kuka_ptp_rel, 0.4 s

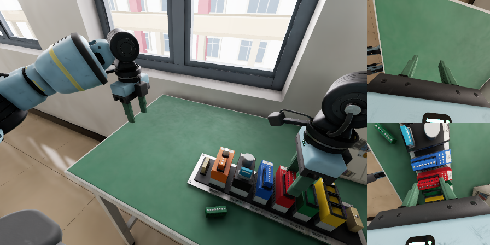R joints 128 28 -85 98 -84 96 -19, 516 -104 117, -1 2 -100, 100 -2 -1, 51. L joints 124 55 -76 91 91 -106 -55, 550 359 147, 1 0 -100, 100 -1 1, 53. Torso joints 324. Base. Camera 219 36 438, 73 34 -60, 42 -91 0

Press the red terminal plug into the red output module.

R: PTP_REL {A1 -0.92, A2 0.19, A3 -0.48, A4 0.33, A5 -0.87, A6 -0.81, A7 0.00}
R: GRIP(41.1)
L: PTP_REL {A1 -0.01, A2 -0.11, A3 -0.03, A4 -0.16, A5 -0.04, A6 0.00, A7 -0.05}
